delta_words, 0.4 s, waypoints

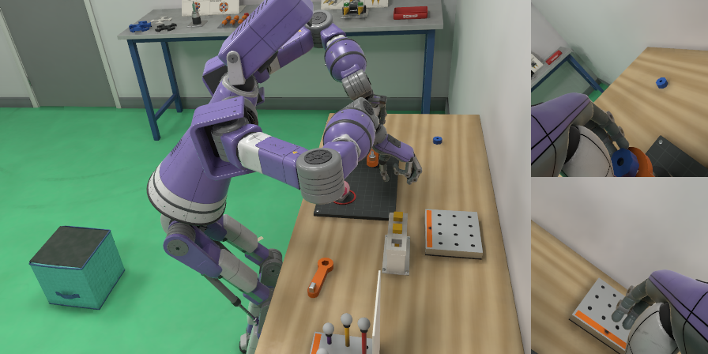R 266 799 1145, 0 100 0, 97 0 -23, 45, tips 15 17 125, 24 77 125, 6 77 126, -10 40 66. L 264 817 1464, 0 100 2, -55 1 -84, 32, tips 15 -22 124, 24 -69 125, 6 -69 125, -10 -40 66. Base. Camera 970, -6 55 83, 99 12 0

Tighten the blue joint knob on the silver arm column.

R right 0 close 1t500500500i500500500m500499500r500500500 L down 2 away 1 tipaway 1 close 3t499496500i500500500m500500500r500500500 B500500500
